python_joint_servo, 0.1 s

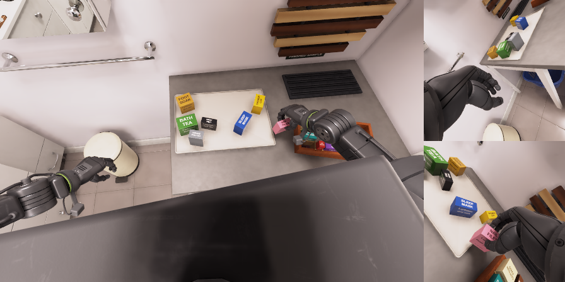R joints -32 48 8 125 32 -46 14, 377 -331 154, 11 -2 -99, 98 18 10, 22, tips 12 22 104, 20 57 105, 5 57 105, -9 35 47, -18 35 43. L joints 4 88 -58 125 2 -12 57, 322 284 140, 8 -6 -99, -78 61 -10, 12, tips 13 -26 105, 20 -52 105, 6 -51 105, -9 -34 56, -18 -33 50. Torso joints 882. Base. Head -12 66. Camera 110 -12 729, 40 -8 -91, -20 -98 0
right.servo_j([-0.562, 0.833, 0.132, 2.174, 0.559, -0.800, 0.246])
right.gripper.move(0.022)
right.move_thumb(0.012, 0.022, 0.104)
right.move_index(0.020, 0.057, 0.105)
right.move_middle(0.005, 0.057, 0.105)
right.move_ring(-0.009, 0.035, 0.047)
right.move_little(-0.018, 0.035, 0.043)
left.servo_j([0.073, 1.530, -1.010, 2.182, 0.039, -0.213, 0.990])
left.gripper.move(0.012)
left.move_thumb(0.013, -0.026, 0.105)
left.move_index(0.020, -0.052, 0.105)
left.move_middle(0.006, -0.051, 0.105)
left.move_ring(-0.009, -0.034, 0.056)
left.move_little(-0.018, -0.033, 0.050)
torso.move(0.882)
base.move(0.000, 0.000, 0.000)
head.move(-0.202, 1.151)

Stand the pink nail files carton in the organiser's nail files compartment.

right.servo_j([-0.749, 0.624, 0.377, 2.206, 0.374, -0.823, 0.383])
right.gripper.move(0.007)
right.move_thumb(0.013, 0.032, 0.102)
right.move_index(0.019, 0.050, 0.104)
right.move_middle(0.005, 0.052, 0.103)
right.move_ring(-0.008, 0.035, 0.048)
left.servo_j([0.074, 1.528, -1.011, 2.181, 0.039, -0.214, 0.989])
left.move_thumb(0.013, -0.026, 0.104)
left.move_middle(0.006, -0.051, 0.104)
head.move(-0.202, 1.150)
